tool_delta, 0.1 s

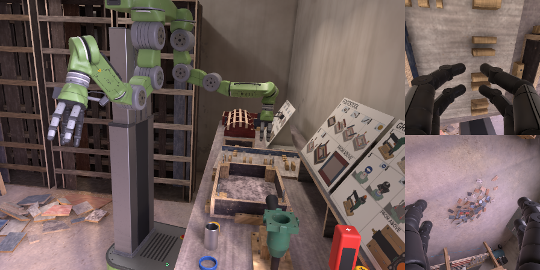R -357 235 732, -10 91 -41, 25 -37 -89, 126, tips 18 -74 147, 18 74 147, -18 74 147, -18 -74 147. L 349 420 1463, -3 99 -16, -19 -17 -97, 20, tips 19 18 147, 18 -18 146, -18 -18 146, -18 18 147. Base. Camera 571, 1 27 96, 100 -4 0

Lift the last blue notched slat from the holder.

R500501502t500500500i500500500m500500500r500500500 L500501500500500500499i500501499m500501500r500500500 B496522500
